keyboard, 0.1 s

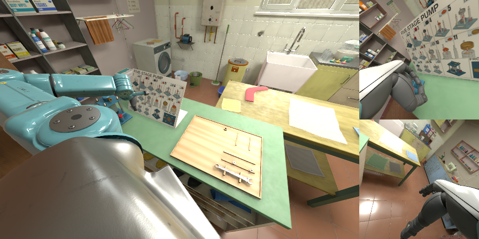R 536 316 -240, 0 100 0, 92 0 39, 96, tips 15 -12 123, 21 106 124, 4 106 125. L -249 428 524, 0 100 0, 39 0 -92, 2, tips 18 -34 107, 19 -57 109, 7 -44 63. Base. Head 53 45. Camera 1458, 0 70 71, 100 0 0

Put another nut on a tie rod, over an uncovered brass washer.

L> a23 r3 w7 q2 x2
